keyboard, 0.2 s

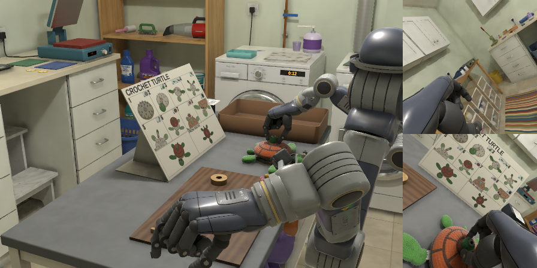R 234 523 1377, -16 99 6, -90 -16 39, 10, tips 15 29 124, 16 65 125, 6 45 62, -10 43 56, -22 42 51. L -34 372 522, -50 87 -4, 87 50 6, 27, tips 15 -18 124, 15 -76 125, 7 -44 74, -10 -40 66, -21 -39 60. Base. Camera 597, 0 35 94, 100 0 0

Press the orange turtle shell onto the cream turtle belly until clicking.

R> f9 x10 thumb 1 7 -4 index 2 -9 -4 L> d1 s1
